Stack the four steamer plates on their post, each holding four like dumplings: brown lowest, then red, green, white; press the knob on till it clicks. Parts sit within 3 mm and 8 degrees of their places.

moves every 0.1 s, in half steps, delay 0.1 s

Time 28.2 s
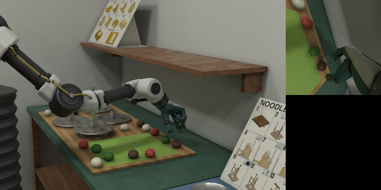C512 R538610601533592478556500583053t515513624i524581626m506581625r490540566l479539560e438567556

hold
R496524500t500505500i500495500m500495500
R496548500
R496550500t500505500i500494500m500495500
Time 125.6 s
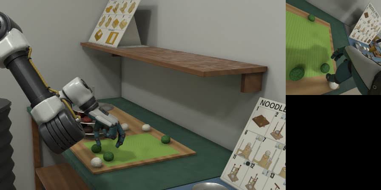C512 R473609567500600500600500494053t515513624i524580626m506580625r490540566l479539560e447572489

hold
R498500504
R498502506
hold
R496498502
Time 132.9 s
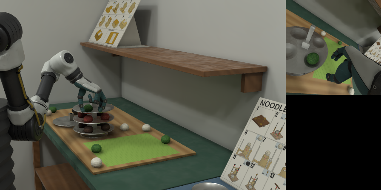C512 R454591611500600501597500524052t515513624i524580625m506580626r490540564l479538557e406587545

R525564416500478500500
R523564418498478500500l500501501
R517554429498482500500
R512542445500486500500l500501501
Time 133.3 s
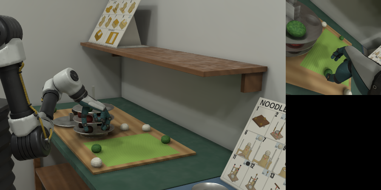C512 R459605593500600500592500540052t515513624i524580625m506580626r490540566l478538559e419591515

R504522470500492500500
R499506492
hold
hold
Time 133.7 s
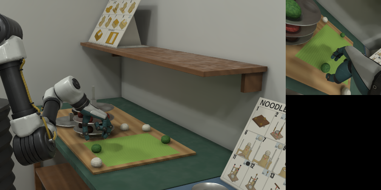C512 R460609587500600500590500544052t515513624i524580625m506580626r490540566l478539559e425587501

hold
R500498500
R500512500t500505500i500495500m500495500
R498538500
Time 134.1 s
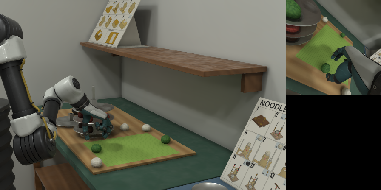C512 R460610588500600500590500544052t515514624i524580625m506580626r490540566l478539559e426587501

R498552502t500505500i500495500m500495500
R498542502t500504500i500495500m500495500
R498524500t500504500i500495500m500495500
R498510500t500504500i500495500m500495500
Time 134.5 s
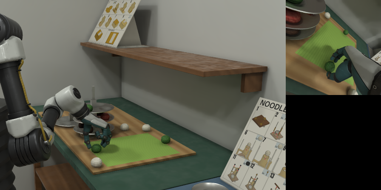C512 R460619588500600500590500544038t515520625i524573625m506573626r490540566l478539559e422588500

Rt500504500i500495500m500495500
Rt500499500i500501500m501494500
Rt500503499i500499500m500499499
Rt500508498i499497499m500498498r500500498l501500498
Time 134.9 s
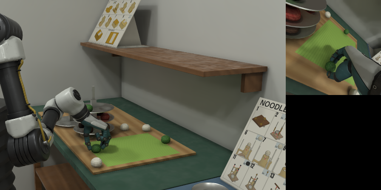C512 R460620588500600500590500544034t515520625i524570625m506568626r490540566l478539559e422588499

Rt500507499i499498500m500500499r500500497
Rt500505500m500498500r500500497l501500497
R498486500i500497500r500500497
R498466500i500496499m500496499l500501498
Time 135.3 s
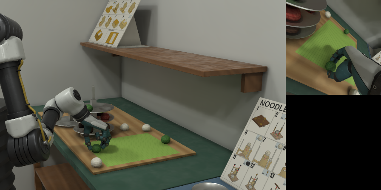C512 R460620588500600500590500544032t515523624i523570626m506570626r490540563l479539557e422588499

R499442512500496500500t501506499i500496499m500495499r500501498l500501498
R500424532500490500500t501507499i500496499r500501498
R502416554500484498500m500497499
R503416570500480498500l500500499
